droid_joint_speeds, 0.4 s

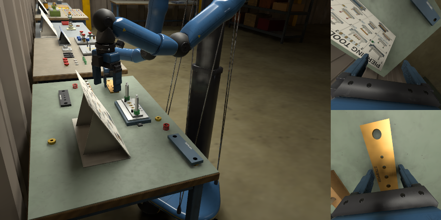R joints 88 4 82 0 -85 -147, 94 -589 14, 0 0 -100, -85 52 0, 69. L joints -21 49 67 0 -115 21, 639 -3 326, 0 0 -100, 0 100 0, 94. Torso joints 845. Base. Camera 1257 710 691, -73 -52 -44, -60 79 5

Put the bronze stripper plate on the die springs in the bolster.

[0.00, 0.00, 0.00, 0.00, 0.00, 0.00, 0.69, 0.00, 0.00, 0.01, 0.00, 0.00, 0.00, 0.00, 0.000, 0.000, 0.000, 0.000]
